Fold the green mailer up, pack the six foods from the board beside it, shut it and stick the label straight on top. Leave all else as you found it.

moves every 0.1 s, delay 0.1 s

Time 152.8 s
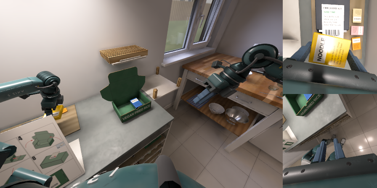C539 R559573326459591510589536528022e624540261 L381608337465593486461499592094e372544275 E512540

L559497508499496500500
L559496509500495500500
L559496509500495500500e524489537
L559496509500496499500e529486538
L558496511500496500500e532493536
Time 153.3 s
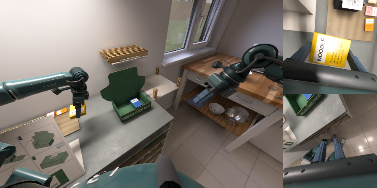C539 R559573326460591510589536528022e625540261 L414606341467593482454500589094e383544294 E512540

L557499512500496500500
L555501518500496499500
L553505524500497499500
L550509530501498500500
L547511534501498500500
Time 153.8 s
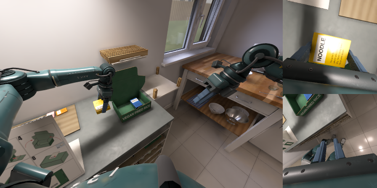C539 R559573326460591510589536528022e624540261 L444606350468593480447501585094e404543313 E512540

L546512537
L543515536501499500500
L535527529501499500500
L525540522
L512550513
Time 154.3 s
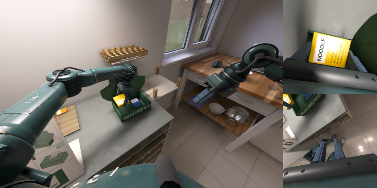C539 R559573326460591510589536528022e624540261 L467614367469592478444500583094e435549323 E512540

L502553505
L498544501
L498529501
L499514501
hold
